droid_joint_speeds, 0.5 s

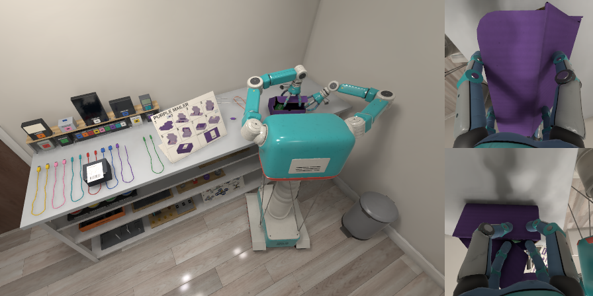R joints 82 76 -73 108 -57 55 85, 473 -195 74, 5 63 -78, -71 57 41, 34, tips 0 -23 123, 25 0 123, 0 25 124, -28 0 124. L joints 110 18 -66 77 94 -98 -55, 452 -57 149, 13 0 -99, 73 68 9, 126, tips 0 73 123, 72 0 123, 0 -72 123, -72 0 123. Torso joints 296. Base. Camera -757 461 973, 68 -3 -73, -4 -100 0

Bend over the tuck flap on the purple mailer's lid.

[0.00, 0.00, 0.00, 0.00, 0.00, 0.00, 0.00, 0.85, 0.000, 0.000, 0.000, 0.000, 0.000, 0.000, 0.000, 0.000, 0.000, 0.000, 0.000, 0.000, -0.04, 0.04, -0.11, 0.22, -0.29, 0.16, 0.14, 0.00, 0.000, 0.000, 0.000, 0.000, 0.000, 0.000, 0.000, 0.000, 0.000, -0.003, 0.000, -0.001, 0.000, 0.000, 0.000, 0.000]
